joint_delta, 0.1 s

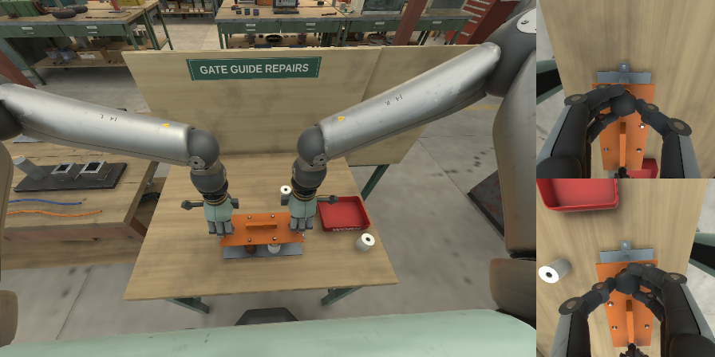R joints 115 22 -129 123 -54 5 4, 420 -114 966, 0 0 -100, -100 -1 0, 30, tips 0 -22 144, 23 11 143, 0 26 147, -23 16 144. L joints 106 26 -118 121 -66 2 -2, 422 113 964, 0 2 -100, 100 -6 0, 31, tips 0 21 144, 23 -11 143, 0 -27 147, -23 -16 145. Torso joints 802. Base. Camera 134 -5 1524, 64 -4 -77, -6 -100 0

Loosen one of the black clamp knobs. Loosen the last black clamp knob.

R504492497502511501215485t500520492i500500500m500481495r500495498 L480509523502482490783485t500484494i500500499m500520494r500505498 T501 B500500500
